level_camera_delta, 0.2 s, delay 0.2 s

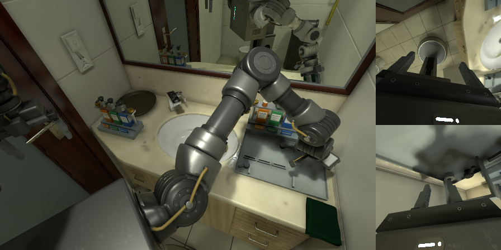R 465 628 388, 55 80 22, -45 6 89, 40. L -425 347 305, 0 100 0, 84 0 55, 110. Base. Camera 690, -6 71 70, 100 9 0

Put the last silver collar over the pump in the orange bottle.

R503507491511528486500 L500500500 B500500500
